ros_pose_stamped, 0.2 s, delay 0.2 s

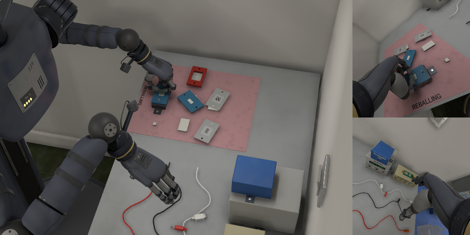R 524 -87 281, 0 0 -100, 100 0 0, 96, tips 15 -12 123, 21 106 124, 4 106 125, -13 107 122, -28 104 102. L 303 376 32, 2 -8 -100, -98 -20 0, 5, tips 18 -32 106, 18 -60 108, 6 -45 63, -11 -43 56, -22 -42 51. Base. Camera 950 -743 1539, -29 54 -79, 91 42 -4
right_pose: {position: {x: 0.5240, y: -0.0874, z: 0.2805}, orientation: {x: 0.707, y: 0.707, z: 0.000, w: 0.000}}
right_gripper: {position: 0.0960}
right_thumb: {thumb_x: 0.0150, thumb_y: -0.0120, thumb_z: 0.1231}
right_index: {index_x: 0.0211, index_y: 0.1056, index_z: 0.1242}
right_middle: {middle_x: 0.0040, middle_y: 0.1063, middle_z: 0.1253}
right_ring: {ring_x: -0.0125, ring_y: 0.1067, ring_z: 0.1216}
right_little: {little_x: -0.0282, little_y: 0.1044, little_z: 0.1022}
left_pose: {position: {x: 0.3033, y: 0.3755, z: 0.0320}, orientation: {x: 0.774, y: -0.632, z: 0.034, w: 0.026}}
left_gripper: {position: 0.0050}
left_thumb: {thumb_x: 0.0182, thumb_y: -0.0325, thumb_z: 0.1064}
left_index: {index_x: 0.0183, index_y: -0.0601, index_z: 0.1077}
left_middle: {middle_x: 0.0062, middle_y: -0.0449, middle_z: 0.0630}
left_ring: {ring_x: -0.0106, ring_y: -0.0427, ring_z: 0.0558}
left_little: {little_x: -0.0221, little_y: -0.0421, little_z: 0.0510}
base: {forward: 0.0000, left: 0.0000, turn_left: 0.000}

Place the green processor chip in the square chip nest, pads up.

right_pose: {position: {x: 0.5241, y: -0.0874, z: 0.2805}, orientation: {x: 0.707, y: 0.707, z: 0.000, w: 0.000}}
left_pose: {position: {x: 0.3059, y: 0.3746, z: 0.0217}, orientation: {x: 0.768, y: -0.639, z: 0.034, w: 0.027}}
left_gripper: {position: 0.0000}
left_thumb: {thumb_x: 0.0172, thumb_y: -0.0365, thumb_z: 0.1034}
left_index: {index_x: 0.0191, index_y: -0.0555, index_z: 0.1054}
left_middle: {middle_x: 0.0062, middle_y: -0.0446, middle_z: 0.0632}
left_ring: {ring_x: -0.0108, ring_y: -0.0429, ring_z: 0.0554}
left_little: {little_x: -0.0214, little_y: -0.0413, little_z: 0.0508}
base: {forward: 0.0001, left: 0.0000, turn_left: 0.000}
